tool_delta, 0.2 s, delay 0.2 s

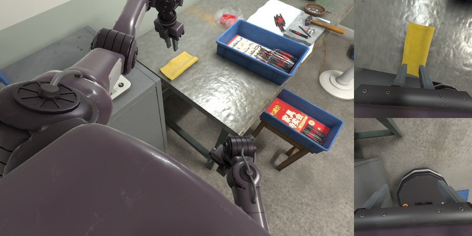R 167 697 205, 0 100 0, 72 0 -69, 110. L -21 544 700, 11 99 13, 81 -1 -59, 26. Camera 1396, 0 85 53, 100 0 0

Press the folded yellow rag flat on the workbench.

R500500500500500500500 L474479514502492472500
